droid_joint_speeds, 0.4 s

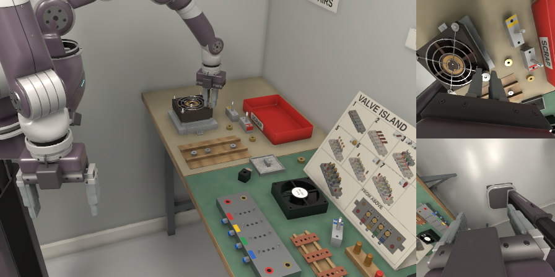R joints 45 -7 38 129 0 20 41, 218 -343 299, 0 0 -100, -100 -6 0, 94. L joints 29 64 24 56 0 35 -139, 490 423 102, 0 0 -100, 94 -34 0, 19. Torso joints 924. Base. Camera 455 -880 799, 2 84 -55, 100 -1 2

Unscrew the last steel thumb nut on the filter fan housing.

[0.00, 0.00, 0.00, 0.00, 0.00, 0.00, 0.01, 0.00, 0.00, 0.00, 0.00, -0.01, 0.01, 0.01, 2.22, 1.00, 0.000, 0.000, 0.000, 0.000]
